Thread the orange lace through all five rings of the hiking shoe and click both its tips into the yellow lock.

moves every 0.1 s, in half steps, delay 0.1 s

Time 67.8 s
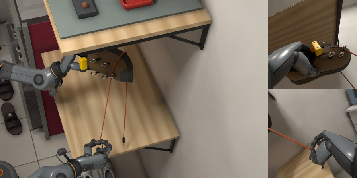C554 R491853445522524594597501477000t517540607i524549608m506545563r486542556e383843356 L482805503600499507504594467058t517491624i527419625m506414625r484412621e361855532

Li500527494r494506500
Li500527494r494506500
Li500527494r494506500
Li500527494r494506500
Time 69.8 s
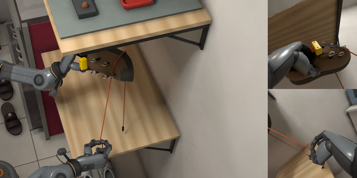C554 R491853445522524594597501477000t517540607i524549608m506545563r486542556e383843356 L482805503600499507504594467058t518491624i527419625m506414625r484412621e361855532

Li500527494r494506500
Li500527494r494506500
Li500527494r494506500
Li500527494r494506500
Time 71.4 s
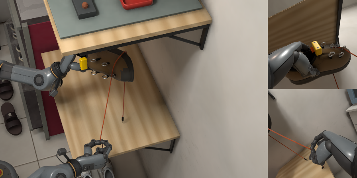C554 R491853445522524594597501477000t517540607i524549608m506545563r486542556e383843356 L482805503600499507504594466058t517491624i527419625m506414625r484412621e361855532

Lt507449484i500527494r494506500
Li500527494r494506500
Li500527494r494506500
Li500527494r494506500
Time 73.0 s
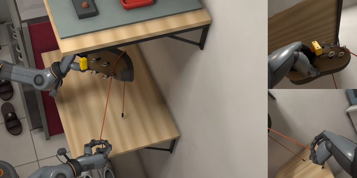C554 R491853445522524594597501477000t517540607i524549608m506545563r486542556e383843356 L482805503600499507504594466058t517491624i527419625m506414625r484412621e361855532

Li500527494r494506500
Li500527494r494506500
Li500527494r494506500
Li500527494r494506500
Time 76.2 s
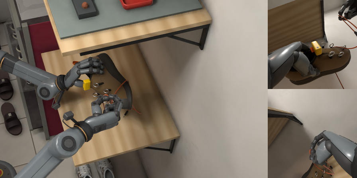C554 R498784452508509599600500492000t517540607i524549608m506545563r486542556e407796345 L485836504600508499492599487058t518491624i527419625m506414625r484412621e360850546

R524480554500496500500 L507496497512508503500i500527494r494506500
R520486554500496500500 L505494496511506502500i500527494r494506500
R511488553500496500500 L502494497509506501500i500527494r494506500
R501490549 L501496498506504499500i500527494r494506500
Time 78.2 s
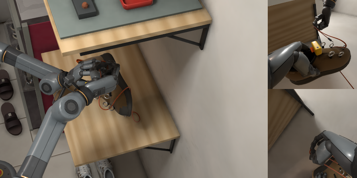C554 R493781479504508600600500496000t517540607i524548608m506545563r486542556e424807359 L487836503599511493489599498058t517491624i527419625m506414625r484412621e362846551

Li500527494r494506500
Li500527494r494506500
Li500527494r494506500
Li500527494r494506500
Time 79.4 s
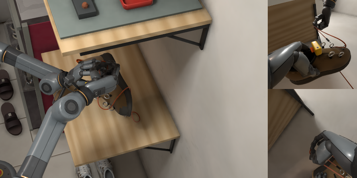C554 R493781479504508600600500496000t517540607i524548608m506545563r486542556e424806359 L487836503599511493489599498058t517491624i527419625m506414625r484412621e362846551

Li500527494r494506500
Li500527494r494506500
Li500527494r494506500
Li500527494r494506500
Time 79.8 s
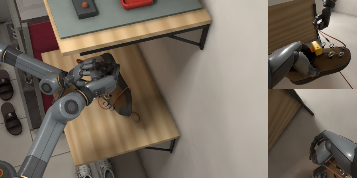C554 R493781479504508600600500496000t517540607i524548608m506545563r486542556e424806359 L487836503599511493489599498058t517491624i527419625m506414625r484412621e362846551

Li500527494r494506500
Li500527494r494506500
Li500527494r494506500
Li500527494r494506500
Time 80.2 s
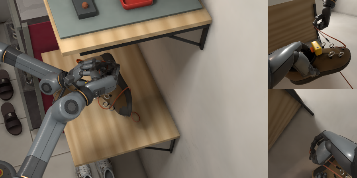C554 R493781479504508600600500496000t517540607i524548608m506545563r486542556e424806359 L487836503599511493489599498058t517491624i527419625m506414625r484412621e362846551

Li500527494r494506500
Li500527494r494506500
Li500527494r494506500
Li500527494r494506500
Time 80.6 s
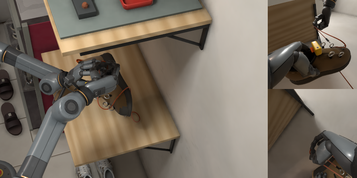C554 R493781479504508600600500496000t517540607i524548608m506545563r486542556e424806359 L487836503599511493489599498058t517491624i527419625m506414625r484412621e362846551

R497498501 L498496499499500497500i500527494r494506500
R496498502 Li500527494r494506500
R493498503 L498498499501500496500i500527494r494506500
R493500503 Li500527494r494506500
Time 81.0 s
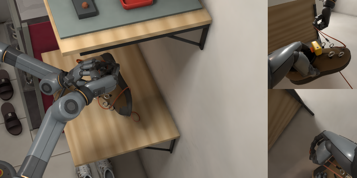C554 R493781479504508600600500496000t517540607i524548608m506545563r486542556e424807359 L487836503599510493490599499058t517491624i527419625m506414625r484412621e362846551

R496500502 L500496500501500496500i500527494r494506500
Li500527494r494506500
Li500527494r494506500
L497498501t506449484i500527494r494506500
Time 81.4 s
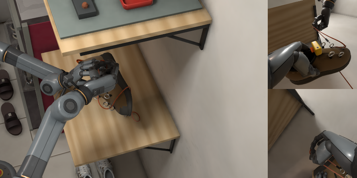C554 R492781480504508600600500496000t517540607i524548608m506545563r486542556e424807360 L487836503599509493491600499058t517491624i527419625m506414625r484412621e363846551

L497498501498500499500i500527494r494506500
R497498501 Li500527494r494506500
Li500527494r494506500
Li500527494r494506500
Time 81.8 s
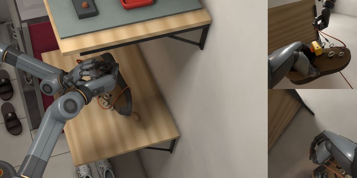C554 R492781480504508600600500496000t517540607i524548608m506545563r486542556e424807360 L487836503599509493491600499058t517491624i527419625m506414625r484412621e362846551

Li500527494r494506500
Li500527494r494506500
Li500527494r494506500
Li500527494r494506500
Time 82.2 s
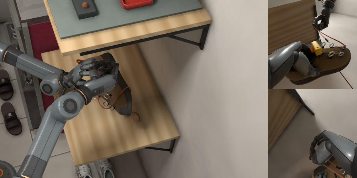C554 R492781480504508600600500496000t517540607i524548608m506545563r486542556e424807360 L487836503599509493491600499058t517491624i527419625m506414625r484412621e362846551

Li500527494r494506500
Li500527494r494506500
Li500527494r494506500
Li500527494r494506500
Li500527494r494506500
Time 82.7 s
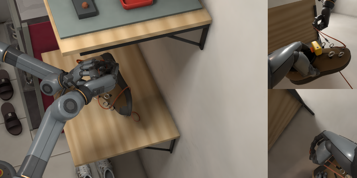C554 R492781480504508600600500496000t517540607i524548608m506545563r486542556e424807360 L487836503599509493491600499058t517491624i527419625m506414625r484412621e362846551

Li500527494r494506500
Li500527494r494506500
Li500527494r494506500
Li500527494r494506500
R498500499 Li500527494r494506500
R498504499 Li500527494r494506500
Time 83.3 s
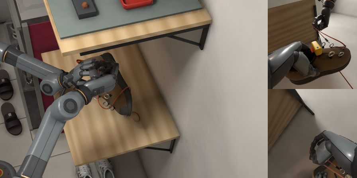C554 R492781480504508600600500496000t517540607i524548608m506545563r486542556e424807360 L487836503599509493491600499058t517491624i527419625m506414625r484412621e362846551

R498508499 Li500527494r494506500
R497516501 Li500527494r494506500
R497522501 Li500527494r494506500
R497524501 Li500527494r494506500
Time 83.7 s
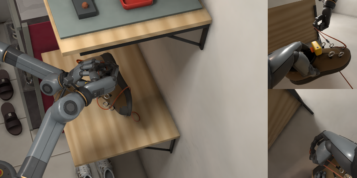C554 R492784480504508600600500496000t517540607i524548608m506545563r486542556e423810360 L487836503599509493491600499058t517491624i527419625m506414625r484412621e362846551

R498524499 Li500527494r494506500
R498526499 Li500527494r494506500
R498526499 Li500527494r494506500
R497526501 Li500527494r494506500
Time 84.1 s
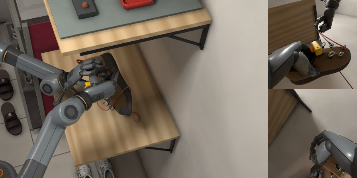C554 R492790480504508600600500496000t517540607i524548608m506545563r486542556e422815360 L487836503599509493491600499058t517491624i527419625m506414625r484412621e362846551

R497526501 Li500527494r494506500
R497526501 Li500527494r494506500
R497526501 Li500527494r494506500
R498526499 Li500527494r494506500
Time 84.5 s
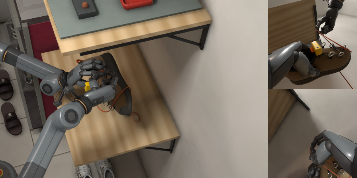C554 R492796480504508600600500496000t517540607i524548608m506545563r486542556e420820361 L487836503599509493491600499058t517491624i527419625m506414625r484412621e362846551

R498526499 Li500527494r494506500
R498526499 Li500527494r494506500
R497526501 Li500527494r494506500
R497526501 Li500527494r494506500
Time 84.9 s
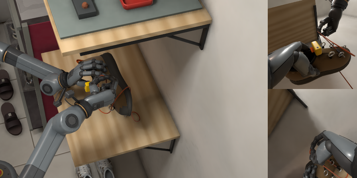C554 R492802480504508600600500495000t517540607i524548608m506545563r486542556e418825362 L487836503599509493491600499058t517491624i527419625m506414625r484412621e362846551

R497526501 Li500527494r494506500
R498526499 Li500527494r494506500
R498526499 Li500527494r494506500
R497524501 L498496499i500527494r494506500
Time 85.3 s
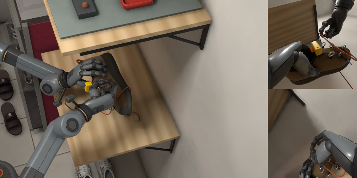C554 R492808480505508600600500495000t517540607i524548608m506545563r486542556e415829363 L487836503599509493491600499058t517491624i527419625m506414625r484412621e362846551

R497524501497500501500e496506499 L498494499i500527494r494506500
R498524499493502500500e499496497 L497488501i500527494r494506500
R498520499488506500500e503490495 L497482501i500527494r494506500
R498516499484508502500e507484493 L496478499501502498500i500527494r494506500
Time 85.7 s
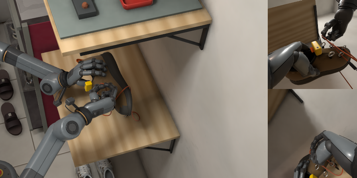C554 R492814480507513599600500493000t517540607i524548608m506545563r486542556e415829363 L487834503599509493491600499058t517491624i527419625m506414625r484412621e362846551

R498510499484508502500e509482494 L497478498i500527494r494506500
R498506499487506501500e508482496 L497480501i500527494r494506500
R498502499493504500500 L498486499i500527494r494506500
R498500499 Li500527494r494506500
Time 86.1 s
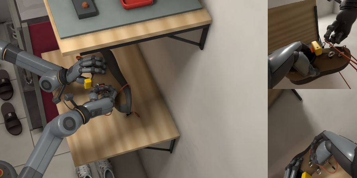C554 R492816480511522597599500489000t517540607i524549608m506545563r486542556e416826362 L487831503599509493491600499058t517491624i527419625m506414625r484412621e362845552

Li500527494r494506500
Li500527494r494506500
Li500527494r494506500
Li500527494r494506500
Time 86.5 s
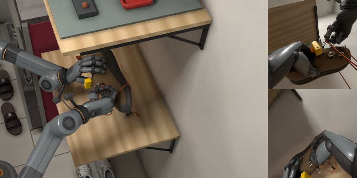C554 R492816480511522597599500488000t517540607i524549608m506545563r486542556e416826362 L487830502599509493491600499058t517491624i527419625m506414625r484412621e362845552

Li500527494r494506500
Li500527494r494506500
Li500527494r494506500
Li500527494r494506500
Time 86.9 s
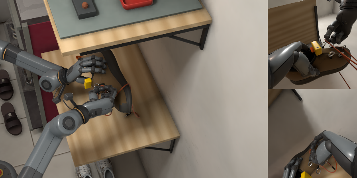C554 R492816480511522597599500488000t517540607i524549608m506545563r486542556e416826362 L487830502599509493491600499058t517491624i527419625m506414625r484412621e362845552

Li500527494r494506500
Li500527494r494506500
Li500527494r494506500
Li500527494r494506500
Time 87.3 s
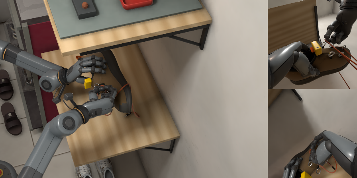C554 R492816480511522597599500488000t517540607i524549608m506545563r486542556e416826362 L487830502599509493491600499058t517491624i527419625m506414625r484412621e362845552

Lt507449484i500527494r494506500
Rt501505497i499495496m500500501r500500501 Li500527494r494506500
Rt501497500i501505499m500499505r500499504 Li500527494r494506500
Rt500488501i501517501m500501507r500499505 Li500527494r494506500
Rt500484501i502520501m500499509r500497507 Li500527494r494506500
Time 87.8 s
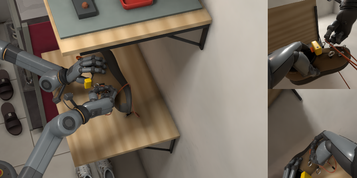C554 R492816480511522597599500488000t517538607i524551608m506544566r487542558e416826362 L487830502599509493491600499058t518491624i527419625m506415625r484412621e362845552

Rt501485501i502517501m500499508r500498507 Li500527494r494506500
Rt500492500i501508500m500499505r500499505 Li500527494r494506500
Rt500498500i500502500 Li500527494r494506500
Rr500501501 Lt505449484i500527494r494506500
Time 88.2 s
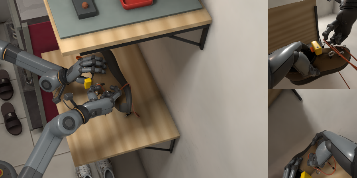C554 R492816480511522597599500488017t517523608i526570609m506544575r487540566e416826362 L487830502599509493491600499058t518491624i527419625m506415625r484412621e362845552

R498498499 Li500527494r494506500
Li500527494r494506500
R498498496 Li500527494r494506500
R497498493 Li500527494r494506500
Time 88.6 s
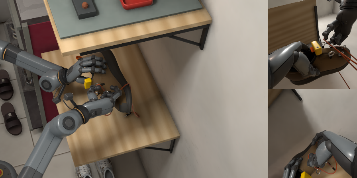C554 R492816479511522597599500488017t517524608i526569609m506544575r487540567e416826362 L487830502599509493491600499058t518491624i527419625m506415625r484412621e362845552

R496496488 Li500527494r494506500
R495492478 Li500527494r494506500
R497492465 L497494501i500527494r494506500
R501494451500498500500 L497492501i500527494r494506500
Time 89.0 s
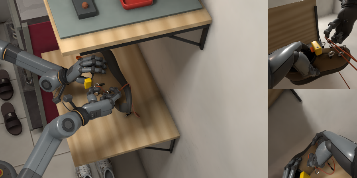C554 R492815476511522597599500488017t517524608i526569609m506544575r487540567e414824358 L487830503599509493491600499058t518491624i527419625m506415625r484412621e362845552

R506498437502496501500 L497486498497500498500i500527494r494506500
R513502425503496499500 L497482498i500527494r494506500
R524510420504494501500 L497472498495500497500i500527494r494506500
R534518422506490499500 L495458497491500496500i500527494r494506500e498508492
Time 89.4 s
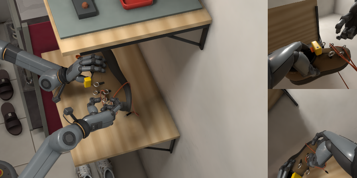C554 R494815461508521597600500491017t517524608i526569609m506544575r487540567e407815349 L487828502599508492492600498058t518491624i527419625m506415625r484412621e362845552

R543526435506490499500 L494444494487502494500i500527494r494506500e499510490
R550532454507490500500 L494432494486502493500t505449484i500527494r494506500
R553534477507488500500 L492420495484502492500i500527494r494506500
R555536500507488500500 L490412493482502491500i500527494r494506500
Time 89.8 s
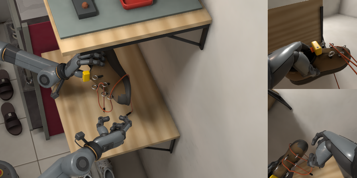C554 R504821449500516599600500500017t517524608i526569609m506544575r487540567e410810349 L486815501599504491495599489058t517491624i527419625m506415625r484412621e363847549

R549534520507488500500e554514542 L492416495483502493500i500527494r494506500
R541530536504490501500e549522546 L492424495484502492500i500527494r494506500
R527524549503492499500 L493442496487502494500i500527494r494506500
R516516559503496499500 L495458497492502495500i500527494r494506500
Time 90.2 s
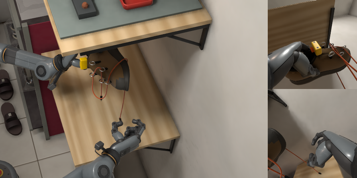C554 R513828454491512599600500509017t517524608i526569609m506544575r487540567e420814359 L484798500599498489499597477058t517491624i527419625m506414625r484412621e365847545

R508512560501498498500 L495470497493502496500i500527494r494506500
R503508554500498500500 L494480498i500527494r494506500
R501504542 L496488499i500527494r494506500
R500502526500500500500 L498492499i500527494r494506500
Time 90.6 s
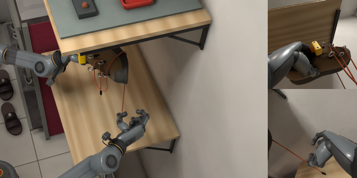C554 R515831467489511599599500512017t517524608i526569609m506544575r487540567e425818366 L484793500599497488500596474058t517491624i527419625m506414625r484412621e366847544

R497500515 Li500527494r494506500
Li500527494r494506500
Li500527494r494506500
Li500527494r494506500
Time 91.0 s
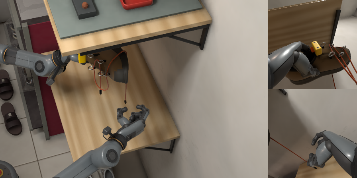C554 R515831470489511599599500511017t517524608i526569609m506544575r487540567e426819367 L484792500599497488500596474058t517491624i527419625m506414625r484412621e367847544

Li500527494r494506500
Li500527494r494506500
Li500527494r494506500
L497496501i500527494r494506500
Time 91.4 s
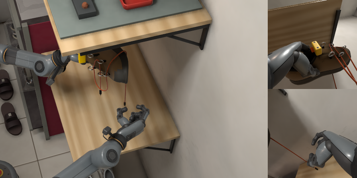C554 R515831469489511599599500511017t517524608i526569609m506544575r487540567e425819367 L484793500599497488500597474058t517491624i527419625m506414625r484412621e367847544

Li500527494r494506500
Li500527494r494506500
Li500527494r494506500
Li500527494r494506500
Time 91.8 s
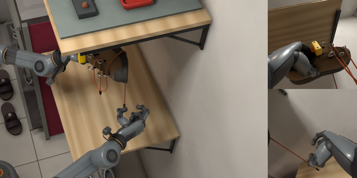C554 R515831469489511599599500511017t517524608i526569609m506544575r487540567e425819367 L484792500599497488500596474058t517491624i527419625m506414625r484412621e367847544

Li500527494r494506500
Li500527494r494506500
Li500527494r494506500
Li500527494r494506500
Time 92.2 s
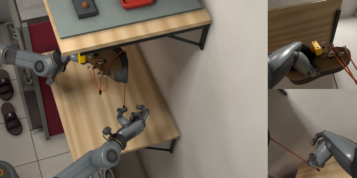C554 R515831469489511599599500511017t517524608i526569609m506544575r487540567e425819367 L484792500599497488500597474058t517491624i527419625m506414625r484412621e367847544

Li500527494r494506500
Li500527494r494506500
Li500527494r494506500
Li500527494r494506500
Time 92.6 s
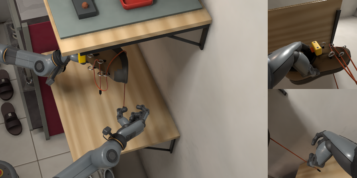C554 R515831469489511599599500511017t517524608i526569609m506544575r487540567e425819367 L484792500599497488500597474058t517491624i527419625m506414625r484412621e367847544

Li500527494r494506500
Li500527494r494506500
Li500527494r494506500
Li500527494r494506500
